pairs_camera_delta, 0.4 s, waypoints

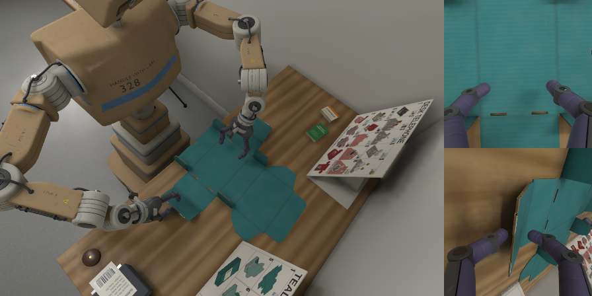R -163 194 874, 49 4 87, 49 -84 -24, 25, tips 0 -21 146, 0 21 147. L 34 2 977, -31 65 69, -76 -60 23, 75, tips 0 46 146, 0 -45 147. Base. Camera 1755, 8 -46 -88

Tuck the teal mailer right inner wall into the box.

R: position x=+0 y=+0 z=+0 grip=-1 thumb thumb_x=+0 thumb_y=+0 thumb_z=+0 index index_x=+0 index_y=+0 index_z=+0 | L: position x=-12 y=+27 z=+28 rotation rx=-0.3 ry=+0.3 rz=+0.0 grip=+1 thumb thumb_x=+0 thumb_y=+0 thumb_z=+0 index index_x=+0 index_y=+0 index_z=+0 | base forward=+0 left=+0 turn_left=+0.0
